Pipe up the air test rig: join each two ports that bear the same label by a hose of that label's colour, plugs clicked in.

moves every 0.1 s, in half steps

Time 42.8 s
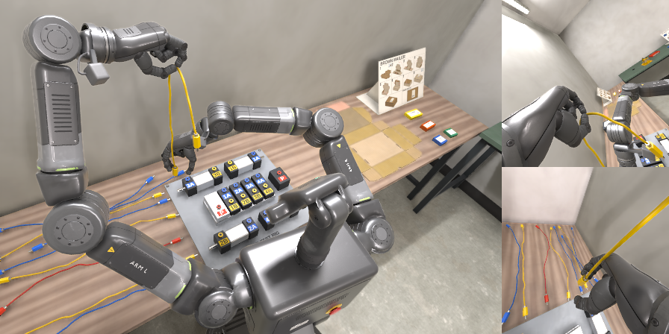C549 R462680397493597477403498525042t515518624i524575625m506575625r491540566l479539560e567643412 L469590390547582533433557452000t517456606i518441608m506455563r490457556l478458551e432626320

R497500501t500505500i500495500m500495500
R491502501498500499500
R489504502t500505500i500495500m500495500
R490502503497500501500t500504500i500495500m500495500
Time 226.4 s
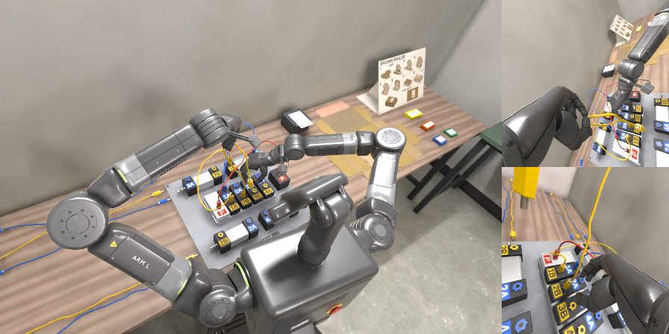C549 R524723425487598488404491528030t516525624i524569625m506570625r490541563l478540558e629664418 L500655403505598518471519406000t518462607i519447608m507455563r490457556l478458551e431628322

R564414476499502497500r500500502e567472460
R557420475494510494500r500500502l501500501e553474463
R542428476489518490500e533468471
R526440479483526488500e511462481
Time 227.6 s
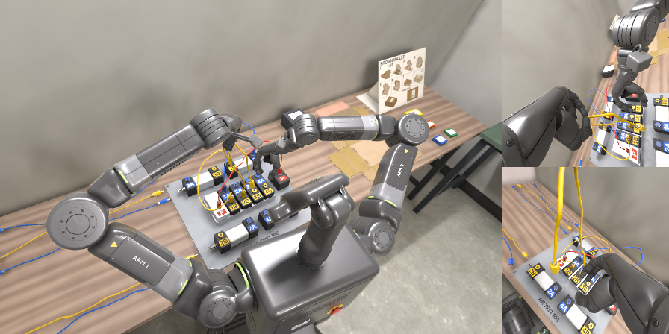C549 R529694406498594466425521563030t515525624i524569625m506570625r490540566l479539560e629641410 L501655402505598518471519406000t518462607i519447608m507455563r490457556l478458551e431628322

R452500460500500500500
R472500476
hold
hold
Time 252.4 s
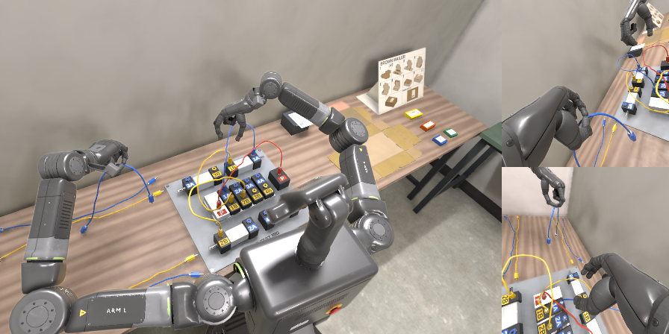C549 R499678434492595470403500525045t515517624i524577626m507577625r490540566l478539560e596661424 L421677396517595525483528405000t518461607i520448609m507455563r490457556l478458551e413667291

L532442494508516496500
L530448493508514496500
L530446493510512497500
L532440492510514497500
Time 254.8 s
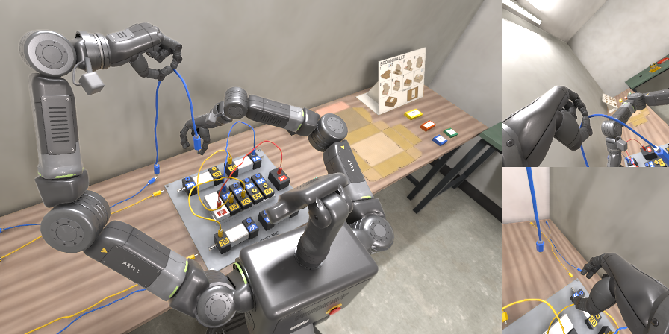C549 R470681420485595473413500549045t515517624i524577626m507577625r490540566l478539560e575655419 L468589390553576538439565455000t518461607i520448609m507455563r490457556l478458551e427634325

hold
hold
hold
hold
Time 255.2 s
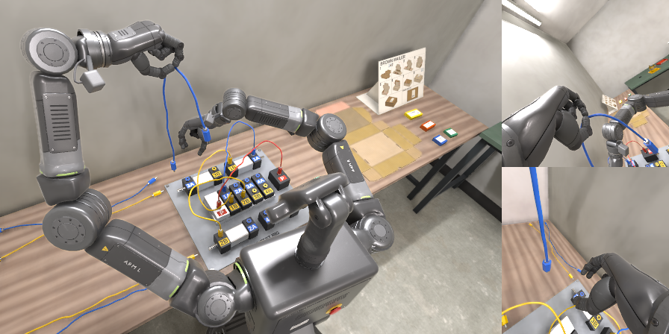C549 R469681420485595473413500549045t515517624i524577626m507577625r490540566l478539560e575655419 L468588390554575538439566456000t518461607i520448609m507455563r490457556l478458551e428634325

hold
R503498497
L503498497
hold
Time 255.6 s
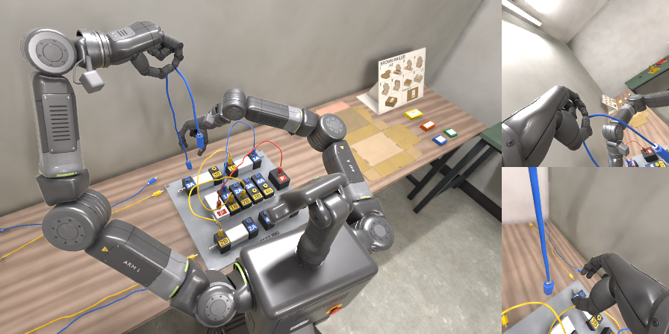C549 R469681420485595473413500549045t515517624i524577626m507577625r490540566l478539560e575655419 L468588390554575538439566456000t518461607i520448609m507455563r490457556l478458551e428634325

hold
hold
hold
hold
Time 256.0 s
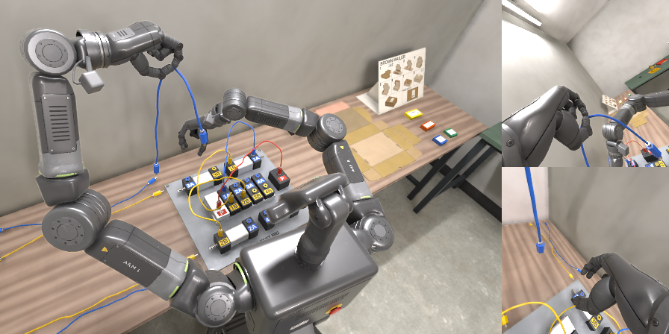C549 R469681420485595473413500549045t515517624i524577626m507577625r490540566l478539560e575655419 L468588390554575538439566456000t518461607i520448609m507455563r490457556l478458551e428634325

hold
hold
hold
hold
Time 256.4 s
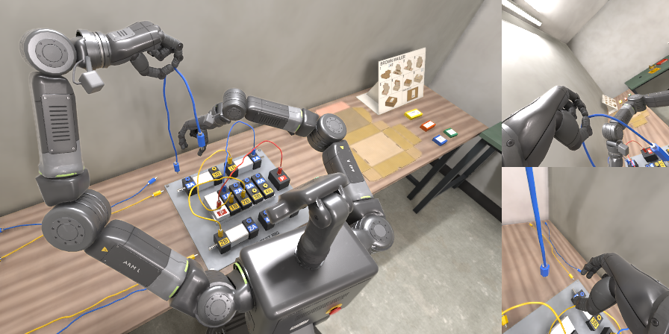C549 R469681420485595473413500549045t515517624i524577626m507577625r490540566l478539560e575655419 L468588390554575538439566456000t518461607i520448609m507455563r490457556l478458551e428634325

hold
hold
hold
hold
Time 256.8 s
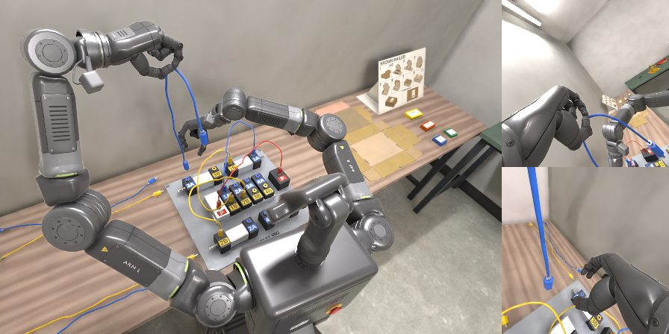C549 R469681420485595473413500549045t515517624i524577626m507577625r490540566l478539560e575655419 L468588390554575538439566456000t518461607i520448609m507455563r490457556l478458551e428634325

hold
hold
hold
hold
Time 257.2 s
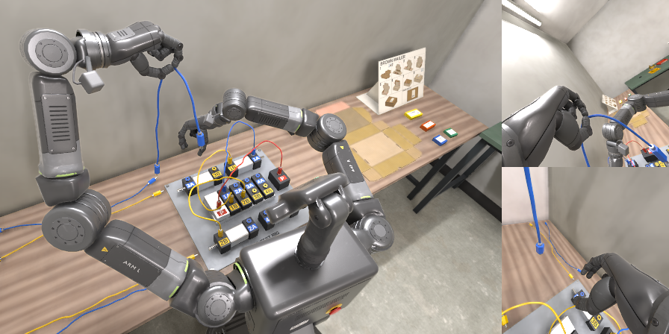C549 R469681420485595473413500549045t515517624i524577626m507577625r490540566l478539560e575655419 L468588390554575538439566456000t518461607i520448609m507455563r490457556l478458551e428634325

hold
hold
hold
hold
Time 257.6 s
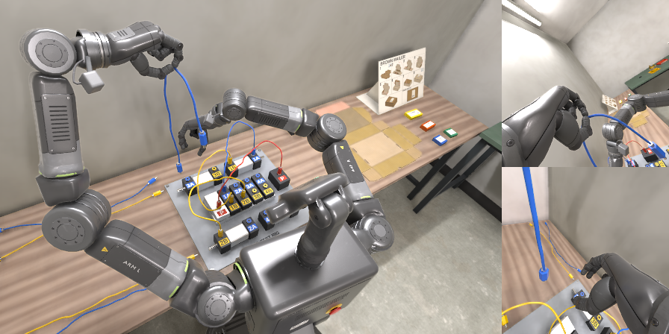C549 R469681420485595473413500549045t515517624i524577626m507577625r490540566l478539560e575655419 L468588390554575538439566456000t518461607i520448609m507455563r490457556l478458551e428634325

hold
hold
hold
hold
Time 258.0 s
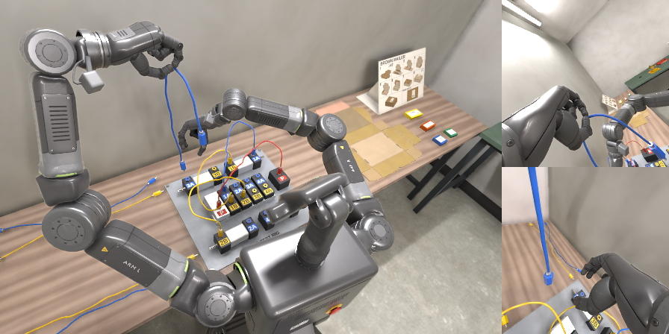C549 R469681420485595473413500549045t515517624i524577626m507577625r490540566l478539560e575655419 L468588390554575538439566456000t518461607i520448609m507455563r490457556l478458551e428634325

hold
hold
hold
hold
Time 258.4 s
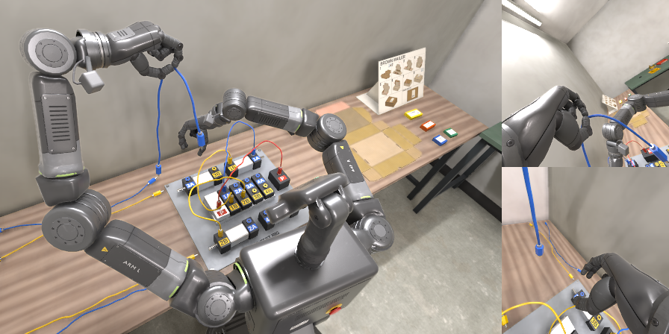C549 R469681420485595473413500549045t515517624i524577626m507577625r490540566l478539560e575655419 L468588390554575538439566456000t518461607i520448609m507455563r490457556l478458551e428634325

hold
hold
hold
hold
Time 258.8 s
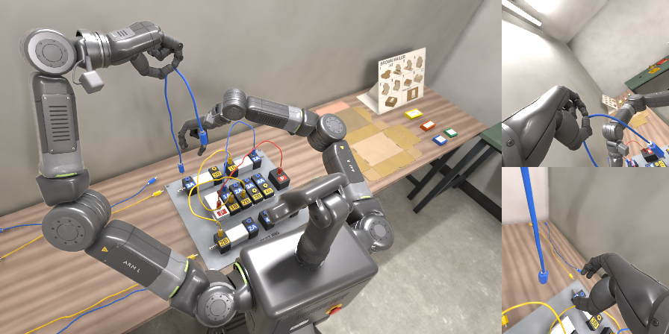C549 R469681420485595473413500549045t515517624i524577626m507577625r490540566l478539560e575655419 L468588390554575538439566456000t518461607i520448609m507455563r490457556l478458551e428634325

hold
hold
hold
hold
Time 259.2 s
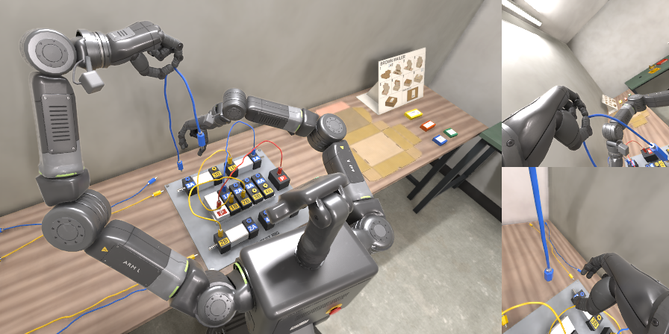C549 R469681420485595473413500549045t515517624i524577626m507577625r490540566l478539560e575655419 L468588390554575538439566456000t518461607i520448609m507455563r490457556l478458551e428634325

hold
hold
hold
hold
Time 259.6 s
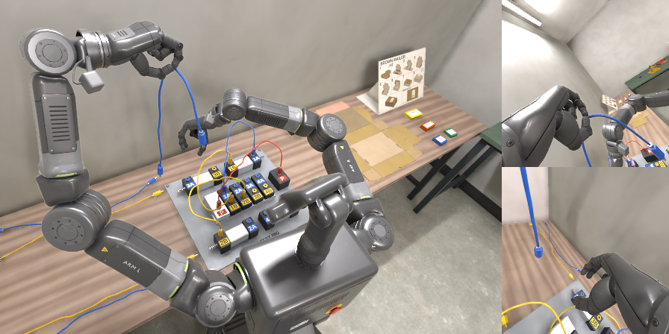C549 R469681420485595473413500549045t515517624i524577626m507577625r490540566l478539560e575655419 L468588390554575538439566456000t518461607i520448609m507455563r490457556l478458551e428634325

hold
hold
hold
hold
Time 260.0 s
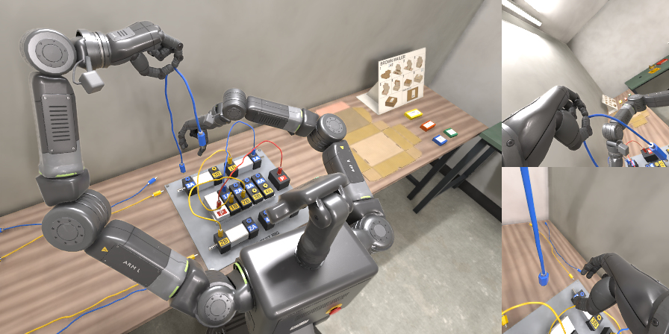C549 R469681420485595473413500549045t515517624i524577626m507577625r490540566l478539560e575655419 L468588390554575538439566456000t518461607i520448609m507455563r490457556l478458551e428634325

hold
hold
hold
R494496481t500501500i500499500m500498500
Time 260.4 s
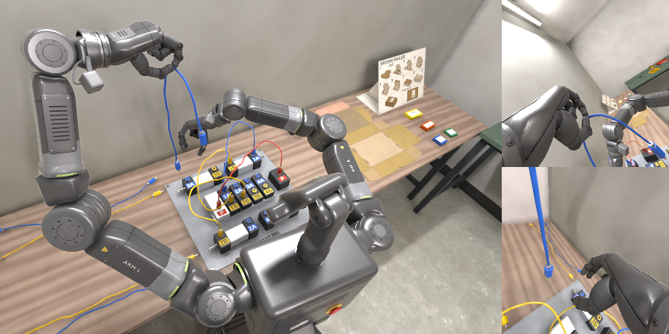C549 R469681420485595473413500549045t515517624i524577626m507577625r490540566l478539560e575655419 L468588390554575538439566456000t518461607i520448609m507455563r490457556l478458551e428634325

R483496464501500498500
R473494450503500497500
R470494447 L503498497
R470494445503500499500e469478481
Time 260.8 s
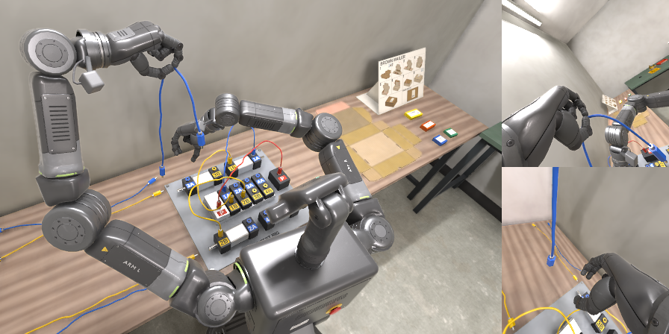C549 R464681411486596474413501549043t515518624i524576626m507575625r490540566l478539560e569652416 L468588390554575538439566456000t518461607i520448609m507455563r490457556l478458551e428634325

R470496447503500499500
R473496450503500499500
R475496455503500499500e468478476
R476494458e473470474
